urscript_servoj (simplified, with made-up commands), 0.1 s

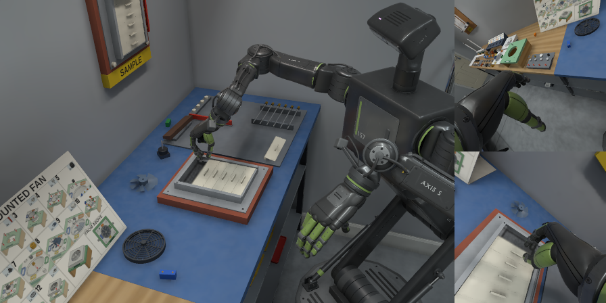R joints 100 60 -103 109 60 -87 96, 499 -339 935, -5 5 -100, 70 -71 -7, 13, tips 15 33 125, 23 61 125, 7 61 125, -10 40 66, -21 39 59. L joints 97 66 -72 124 74 -88 57, 441 251 1059, 0 0 -100, -100 0 0, 96, tips 15 12 123, 21 -106 124, 4 -106 125, -13 -107 122, -28 -104 102. Torso joints 380. Base. Camera 885 783 1744, -32 -76 -56, -91 41 -3
right: servoj([1.7531, 1.0536, -1.8026, 1.8974, 1.0532, -1.5209, 1.6713])
right: rq_move(221)
right: set_thumb([0.015, 0.033, 0.125])
right: set_index([0.023, 0.061, 0.125])
right: set_middle([0.007, 0.061, 0.125])
right: set_ring([-0.010, 0.040, 0.066])
right: set_little([-0.021, 0.039, 0.059])
left: servoj([1.6870, 1.1474, -1.2648, 2.1708, 1.2959, -1.5412, 0.9941])
left: rq_move(0)
left: set_thumb([0.015, 0.012, 0.123])
left: set_index([0.021, -0.106, 0.124])
left: set_middle([0.004, -0.106, 0.125])
left: set_ring([-0.013, -0.107, 0.122])
left: set_little([-0.028, -0.104, 0.102])
set_torso([0.380])
set_base([0.000, 0.000, 0.0000])

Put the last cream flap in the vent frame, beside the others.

right: servoj([1.7551, 1.0548, -1.8017, 1.9029, 1.0529, -1.5249, 1.6741])
right: rq_move(220)
right: set_index([0.023, 0.060, 0.125])
right: set_ring([-0.010, 0.040, 0.065])
right: set_little([-0.021, 0.039, 0.060])
left: servoj([1.6881, 1.1515, -1.2630, 2.1745, 1.2979, -1.5414, 0.9941])
set_base([-0.003, 0.002, -0.0017])
